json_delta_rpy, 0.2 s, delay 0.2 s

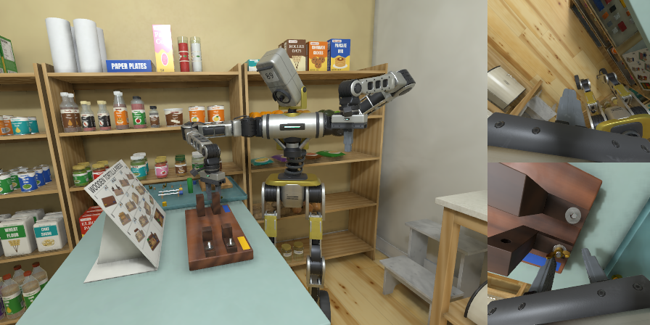R 343 -336 70, -1 -1 -100, -50 -87 1, 46. L 380 200 288, 0 0 -100, -48 -88 0, 0. Base. Camera 1345 5 439, -96 -19 -20, -19 98 -4

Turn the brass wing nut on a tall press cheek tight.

{"right": {"position": {"x": 4.0, "y": -14.4, "z": 0.0}, "grip": 0.42}}
